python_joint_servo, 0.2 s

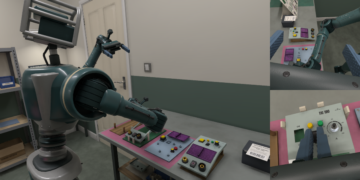R joints 56 13 -79 88 12 -76 -104, 573 -4 97, 73 0 -69, 0 -100 0, 9. L joints 80 32 -30 94 -62 87 -35, 423 65 541, -7 -90 -43, -97 17 -19, 110. Torso joints 448. Base. Camera -222 -725 547, 67 71 -22, 71 -70 -7
right.servo_j([0.976, 0.234, -1.370, 1.529, 0.214, -1.334, -1.823])
right.gripper.move(0.009)
left.servo_j([1.404, 0.552, -0.531, 1.642, -1.078, 1.524, -0.605])
left.gripper.move(0.110)
torso.move(0.448)
base.move(0.000, 0.000, 0.000)

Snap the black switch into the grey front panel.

right.servo_j([0.966, 0.235, -1.373, 1.520, 0.205, -1.317, -1.815])
right.gripper.move(0.000)
